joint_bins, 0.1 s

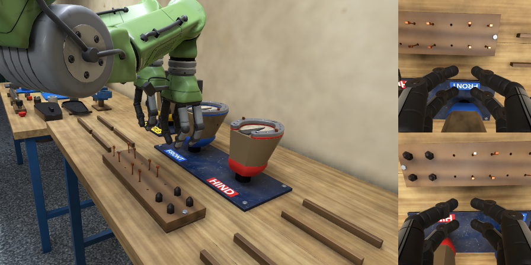R joints -29 -21 50 77 130 134 69, 393 -30 116, 0 -1 -100, 0 100 -1, 17, tips 19 -17 146, 18 17 147, -18 17 147, -18 -17 146. L joints -17 -29 53 83 50 -135 -22, 389 101 119, 1 0 -100, 0 100 0, 18, tips 18 17 147, 18 -17 146, -18 -17 147, -18 17 147. Torso joints 819. Base. Camera 58 -527 346, 58 74 -33, 80 -60 6

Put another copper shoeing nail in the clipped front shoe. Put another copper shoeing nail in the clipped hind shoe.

122 129 117 135 132 122 138 36 128 128 128 128 128 128 128 128 128 128 128 128 129 119 134 122 118 144 117 36 128 128 128 128 128 128 128 128 128 128 128 128 125 128 128 128
